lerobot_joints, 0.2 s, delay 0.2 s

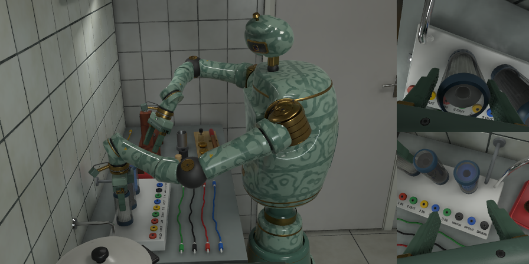R joints 100 41 -100 118 -136 75 -146, 494 -109 235, 43 22 -87, 48 -88 1, 70. L joints 70 12 -60 60 96 -117 84, 583 117 135, 1 -1 -100, 10 -100 1, 70. Torso joints 366. Base. Camera 354 1298 896, -3 -92 -40, -100 4 -3
{"right_j1.pos": 99.6, "right_j2.pos": 41.2, "right_j3.pos": -100.3, "right_j4.pos": 117.8, "right_j5.pos": -136.0, "right_j6.pos": 75.4, "right_j7.pos": -146.2, "right_grip.pos": 63, "left_j1.pos": 70.5, "left_j2.pos": 12.3, "left_j3.pos": -60.5, "left_j4.pos": 60.0, "left_j5.pos": 96.3, "left_j6.pos": -117.2, "left_j7.pos": 84.3, "left_grip.pos": 63, "t1.pos": 366.4, "forward.pos": 0.0, "left.pos": 0.0, "turn_left.pos": 0.0}

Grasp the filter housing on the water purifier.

{"right_j1.pos": 99.6, "right_j2.pos": 41.2, "right_j3.pos": -100.3, "right_j4.pos": 117.9, "right_j5.pos": -136.1, "right_j6.pos": 75.4, "right_j7.pos": -146.2, "right_grip.pos": 63, "left_j1.pos": 70.5, "left_j2.pos": 12.2, "left_j3.pos": -60.5, "left_j4.pos": 60.1, "left_j5.pos": 96.4, "left_j6.pos": -117.4, "left_j7.pos": 84.6, "left_grip.pos": 43, "t1.pos": 366.4, "forward.pos": 0.0, "left.pos": 0.2, "turn_left.pos": 0.0}
